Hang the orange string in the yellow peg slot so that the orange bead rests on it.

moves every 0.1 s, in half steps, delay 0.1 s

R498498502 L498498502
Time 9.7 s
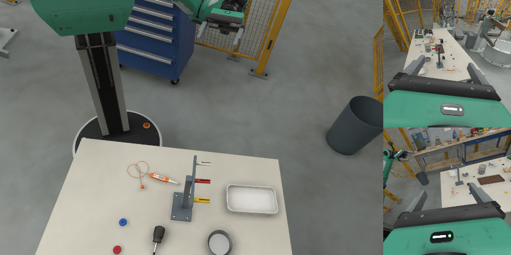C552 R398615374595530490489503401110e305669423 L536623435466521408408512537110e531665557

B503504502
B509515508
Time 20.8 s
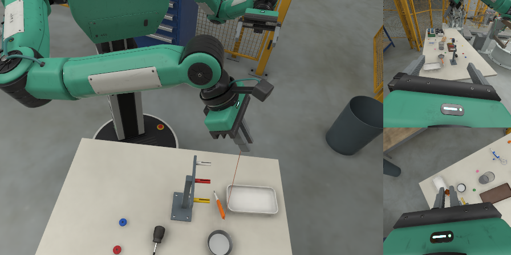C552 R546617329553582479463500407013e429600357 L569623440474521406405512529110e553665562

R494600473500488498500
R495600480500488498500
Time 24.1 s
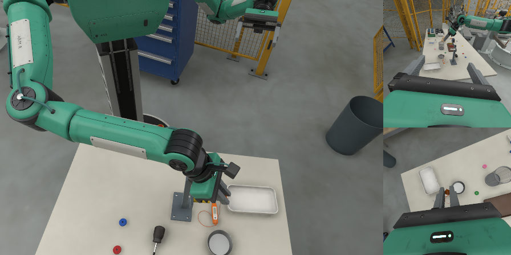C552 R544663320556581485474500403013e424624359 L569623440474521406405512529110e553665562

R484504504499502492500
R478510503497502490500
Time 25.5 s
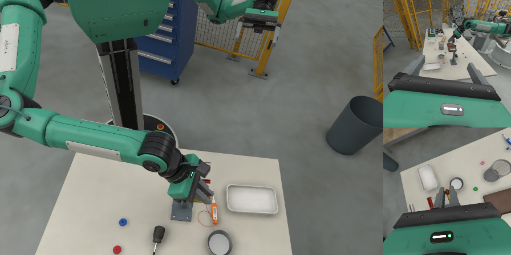C552 R532667321563576483473500404013e408631357 L569623440474521406405512529110e553665562

R482502503
hold
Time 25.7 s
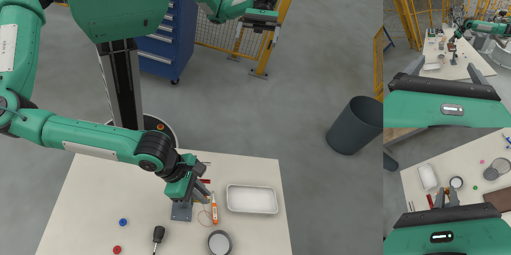C552 R530667322563576483473500404013e406631357 L569623440474521406405512529110e553665562

hold
R496498503
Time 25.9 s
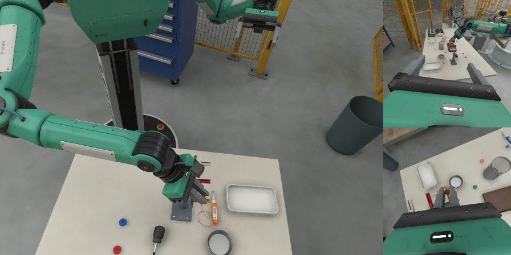C552 R530667322563576483473500404013e405631357 L569623440474521406405512529110e553665562

hold
R496498501
R498500500
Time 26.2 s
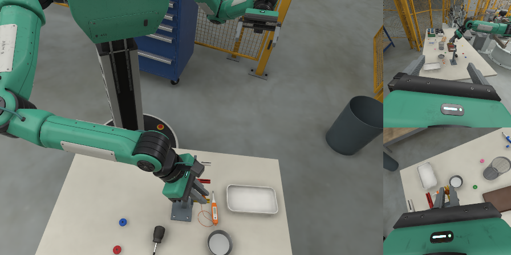C552 R530667322563576483473500404013e405631357 L569623440474521406405512529110e553665562

R498504498500500500510
R498502500500500500504
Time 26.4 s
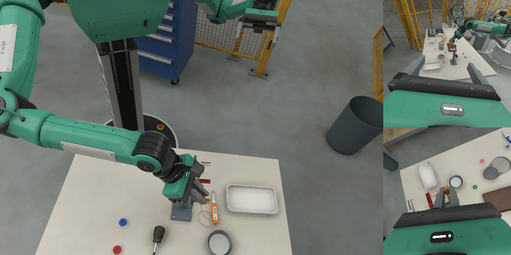C552 R530668322563576483473500404013e405631357 L569623440474521406405512529110e553665562

R498500500500500500506
hold
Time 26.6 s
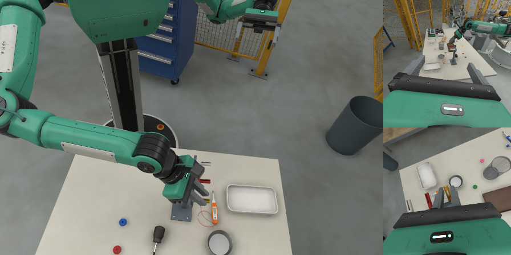C552 R530668322563576483473500404017e405632357 L569623440474521406405512529110e553665562

hold
R496496503
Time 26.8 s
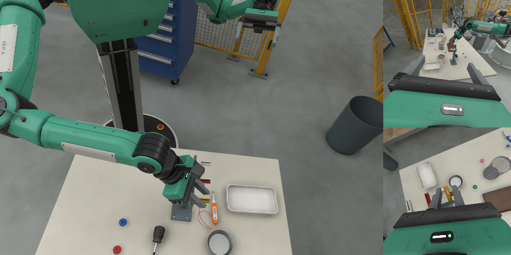C552 R530668321563576483473500404028e405632357 L569623440474521406405512529110e553665562

R494494503
R490482503
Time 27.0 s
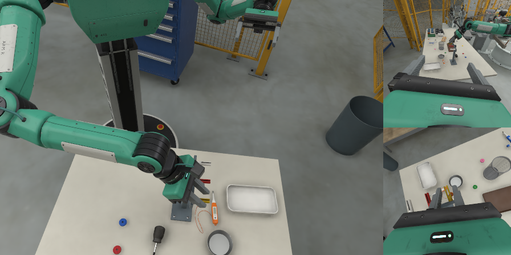C552 R530668322563576483473500404028e405631357 L569623440474521406405512529110e553665562

R482464505
R469442509
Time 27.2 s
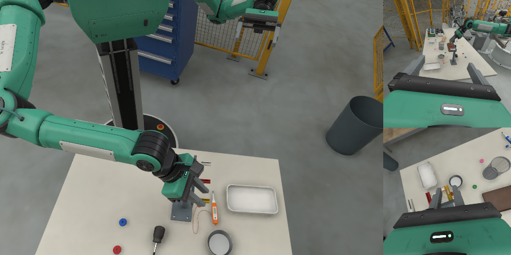C552 R529666322563576483473500404028e405631357 L569623440474521406405512529110e553665562

R459430512
R454426515
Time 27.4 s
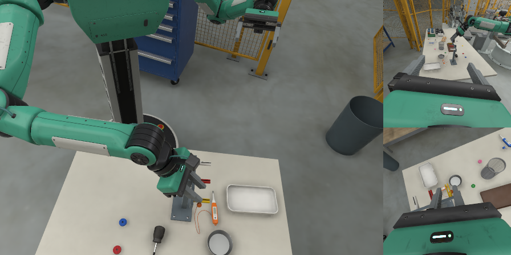C552 R526659323563576483473500404028e402629356 L569623440474521406405512529110e553665562

R454434515
R459446512
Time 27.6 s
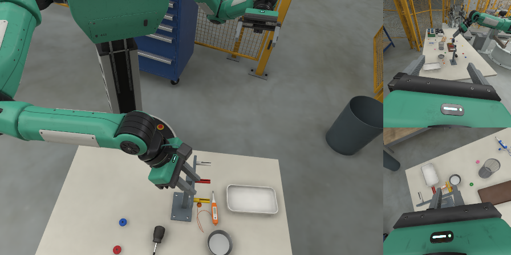C552 R521652324563576482473500404028e397626355 L569623440474521406405512529110e552665562

R471464508
R482480505
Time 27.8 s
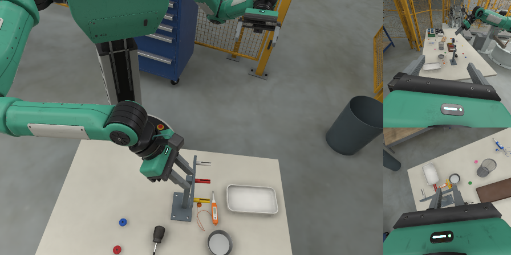C552 R517647325563576482473500404028e393623354 L569623440474521406405512529110e552665562

hold
hold
